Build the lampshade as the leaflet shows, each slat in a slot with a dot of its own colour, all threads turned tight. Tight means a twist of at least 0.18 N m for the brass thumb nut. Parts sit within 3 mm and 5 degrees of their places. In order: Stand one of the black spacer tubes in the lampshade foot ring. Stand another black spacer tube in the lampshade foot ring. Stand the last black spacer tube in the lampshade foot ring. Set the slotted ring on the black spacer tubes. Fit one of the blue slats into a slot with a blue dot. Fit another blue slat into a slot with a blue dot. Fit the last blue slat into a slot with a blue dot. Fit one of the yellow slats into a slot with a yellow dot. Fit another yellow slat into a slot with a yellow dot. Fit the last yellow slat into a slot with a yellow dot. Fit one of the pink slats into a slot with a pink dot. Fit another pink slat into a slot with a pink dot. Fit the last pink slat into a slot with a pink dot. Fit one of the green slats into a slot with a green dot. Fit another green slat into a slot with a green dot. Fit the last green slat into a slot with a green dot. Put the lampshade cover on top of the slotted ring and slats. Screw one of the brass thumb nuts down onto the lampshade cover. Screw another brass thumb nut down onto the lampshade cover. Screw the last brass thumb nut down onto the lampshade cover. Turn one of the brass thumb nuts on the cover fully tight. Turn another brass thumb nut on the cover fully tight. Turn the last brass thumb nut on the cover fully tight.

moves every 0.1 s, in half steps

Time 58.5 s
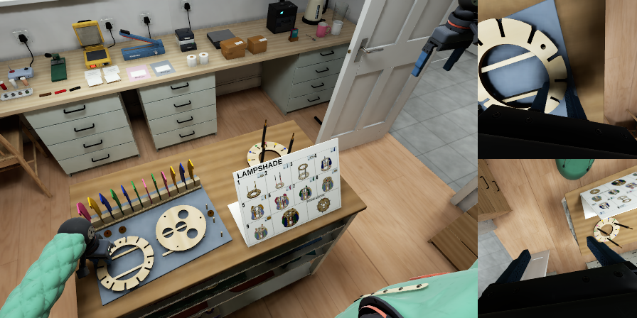C549 R647608438500600500405500469110e753574372 L391734339501600501400501502031e409629223

L502474499
L502448499
L502416499
L503394497
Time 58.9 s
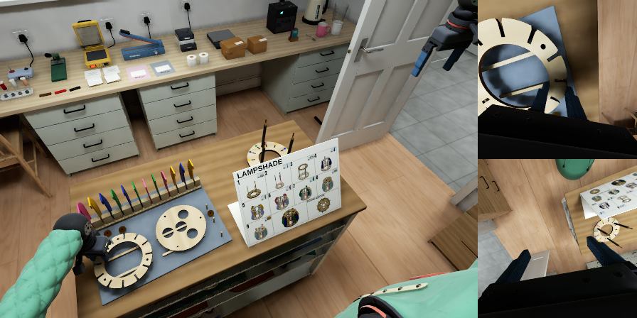C549 R647608438500600500405500469110e753574372 L391728339500600501400500502031e410629219

L504378498
L502372499
L500372500
L503376501
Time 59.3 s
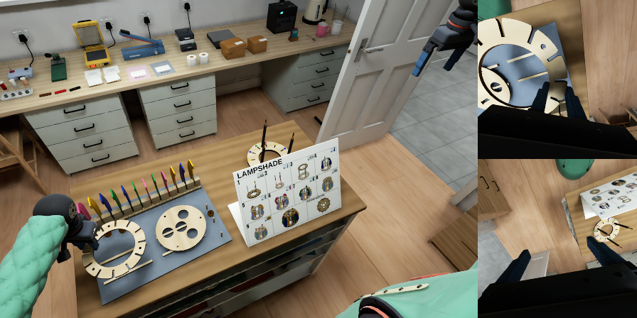C549 R648607438500600500405500469110e753574372 L391700339500600501400500502031e412629214

L503374501
L504374500
L512378508
L524386520
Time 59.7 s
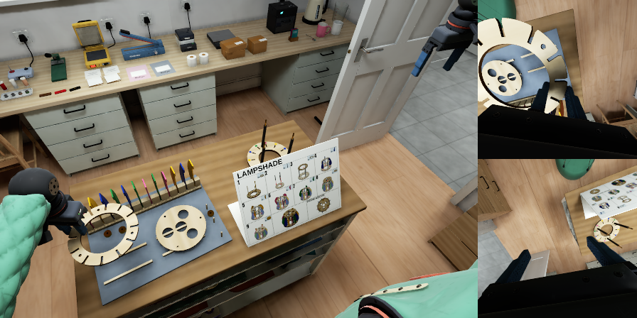C549 R647608438500600500405500469110e753574372 L392676339500600501400500502031e412628214

L549412544
L572444566500502500500
L588472581
Re491496509 L593490583500502500500e481468588
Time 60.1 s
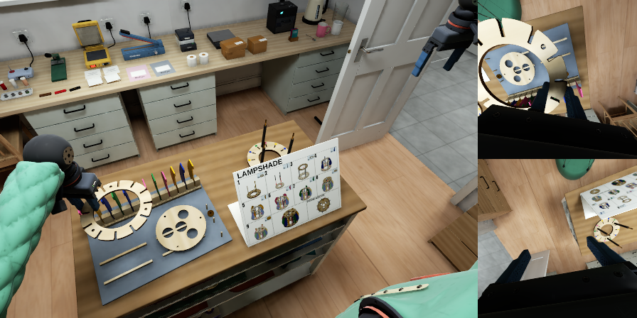C549 R647608438500600500405500469110e753574372 L404663351500600501400500503031e408624225

L592500581e484464589
L596498584500502500500
L598498584
L592498581501502497500
